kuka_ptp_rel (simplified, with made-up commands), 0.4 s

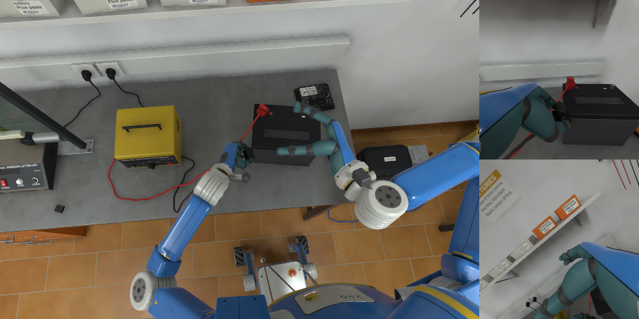R joints 92 54 -54 138 -142 85 -8, 489 51 574, 49 85 -18, 85 -52 -13, 96, tips 15 -12 123, 21 106 124, 4 106 125. L joints 21 47 -21 121 47 -61 67, 555 120 241, 7 -65 -76, -99 -11 0, 10, tips 17 -35 122, 14 -74 125, 7 -45 62. Torso joints 737. Base. Camera 262 197 1116, 31 -5 -95, -16 -99 0

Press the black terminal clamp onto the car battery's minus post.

R: PTP_REL {A1 0.11, A2 -0.08, A3 0.01, A4 0.10, A5 0.03, A6 0.19, A7 0.08}
L: PTP_REL {A1 12.07, A2 -14.79, A3 -8.42, A4 -4.56, A5 -20.41, A6 -13.13, A7 16.52}
L: GRIP(0.0)
